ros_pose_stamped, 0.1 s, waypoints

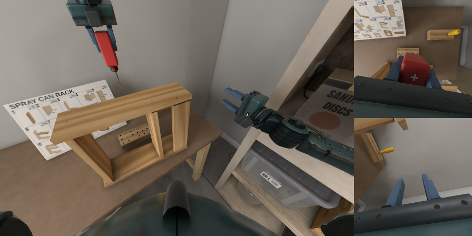R 498 -189 331, 87 49 0, 0 0 100, 40. L 602 253 473, 25 9 -96, 36 -93 0, 42. Base. Head 0 42. Camera 113 0 569, 74 0 -67, 0 -100 0
right_pose: {position: {x: 0.4977, y: -0.1890, z: 0.3312}, orientation: {x: 0.357, y: 0.610, z: 0.611, w: 0.358}}
right_gripper: {position: 0.0399}
left_pose: {position: {x: 0.6020, y: 0.2528, z: 0.4731}, orientation: {x: -0.975, y: -0.180, z: -0.131, w: 0.024}}
left_gripper: {position: 0.0418}
base: {forward: 0.0000, left: 0.0000, turn_left: 0.000}
head: {pan: -0.001, tilt: 0.735}

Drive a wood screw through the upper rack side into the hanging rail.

right_pose: {position: {x: 0.4978, y: -0.1886, z: 0.3319}, orientation: {x: 0.356, y: 0.609, z: 0.612, w: 0.358}}
left_pose: {position: {x: 0.6022, y: 0.2543, z: 0.4181}, orientation: {x: -0.954, y: -0.268, z: -0.128, w: 0.036}}
left_gripper: {position: 0.0319}
base: {forward: 0.0000, left: 0.0003, turn_left: 0.000}
head: {pan: 0.004, tilt: 0.735}
